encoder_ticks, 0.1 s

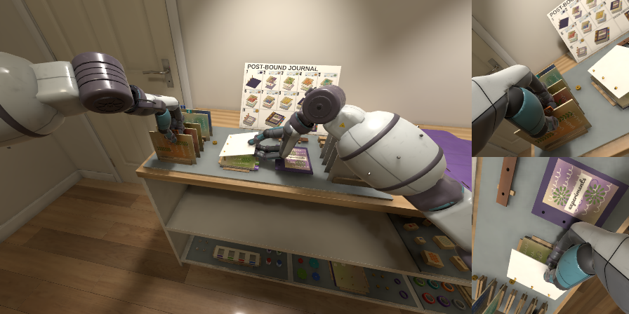R joints 98 33 -52 106 -102 82 -19, 772 47 81, 20 93 -32, 2 -33 -94, 0, tips 22 50 153, 29 68 153, 6 67 154. L joints 142 73 -98 127 55 -65 63, 715 300 127, 20 0 -98, -98 0 -20, 12, tips 21 -41 153, 30 -74 154, 6 -74 154. Torso joints 271. Base. Camera 265 16 413, 78 15 -61, 18 -98 0
3161,2423,1462,3254,885,2983,1829,0,22,50,153,29,68,153,6,67,154,3660,2878,930,3496,2679,1303,2761,12,21,-41,153,30,-74,154,6,-74,154,271,0,0,2048

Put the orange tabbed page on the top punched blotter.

3161,2423,1461,3253,885,2983,1829,0,22,55,150,29,64,152,6,65,153,3660,2878,930,3496,2679,1303,2761,9,21,-44,153,29,-72,154,6,-71,154,271,0,0,2048
